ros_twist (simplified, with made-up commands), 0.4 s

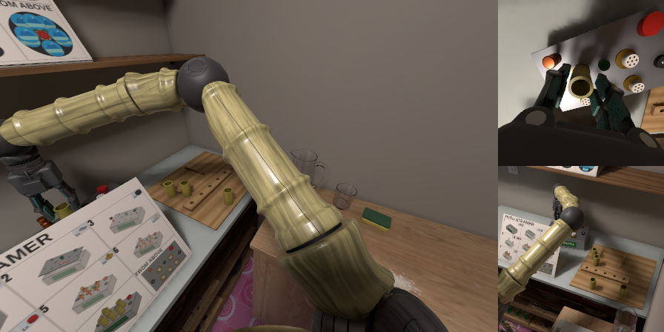R 772 169 160, 1 1 -100, 0 -100 -1, 45. Base. Camera 121 -53 574, 66 -50 -56, -60 -80 0

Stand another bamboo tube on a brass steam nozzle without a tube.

twist: {linear: {x: 0.001, y: -0.004, z: 0.062}, angular: {x: 0.00, y: 0.00, z: 0.00}}
gripper: {position: 0.053}
cmd_vel: {linear: {x: 0.000, y: 0.000}, angular: {z: 0.000}}
